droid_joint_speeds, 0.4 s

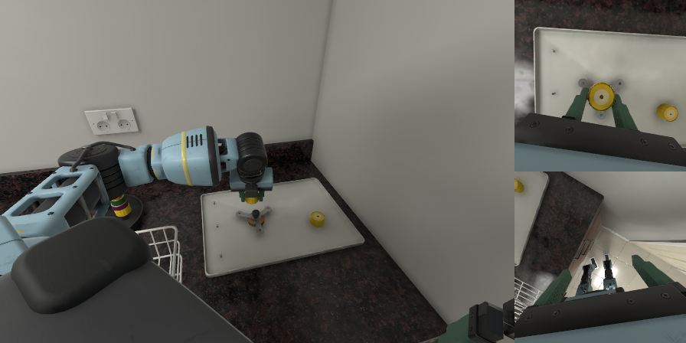R joints 170 22 -128 137 132 -52 79, 257 -111 289, 21 0 -98, 0 -100 0, 110. L joints 81 57 -78 102 61 -86 -98, 503 366 103, 29 21 -93, 60 -80 1, 43. Torso joints 520. Base. Head 35 34. Camera 79 51 553, 68 47 -56, 57 -82 0

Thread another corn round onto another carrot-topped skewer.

[0.00, 0.00, 0.00, 0.00, 0.00, 0.00, 0.00, 0.00, -0.02, 0.68, 0.13, 0.42, 0.19, 0.06, -0.25, 0.70, 0.000, 0.000, 0.000, 0.000, 0.00, 0.00]
